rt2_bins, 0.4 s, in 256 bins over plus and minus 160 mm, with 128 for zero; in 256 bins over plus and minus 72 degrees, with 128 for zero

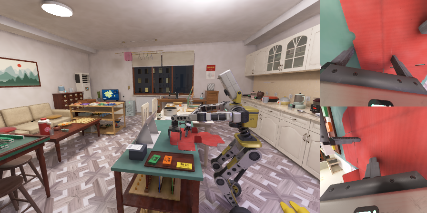R 479 17 796, 6 70 -71, 27 -70 -66, 0. L 588 90 795, 0 1 -100, -98 21 0, 107. Base. Camera 414 1352 1353, 24 -95 -18, -97 -24 -1

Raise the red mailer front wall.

0 128 128 128 128 128 128 255 127 128 129 128 128 128 12 128 128 128
